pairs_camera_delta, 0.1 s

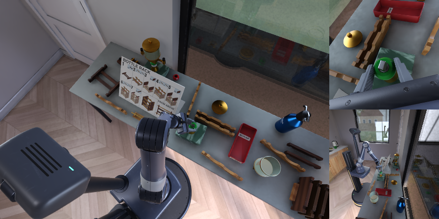R 163 95 1030, 72 20 67, 11 92 -39, 45. Base. Camera 1934, -4 -38 -92

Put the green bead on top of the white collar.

position x=+0 y=+1 z=+3 rotation rx=+0.1 ry=-0.1 rz=+0.0 grip=-10 | base forward=+0 left=+0 turn_left=+0.0
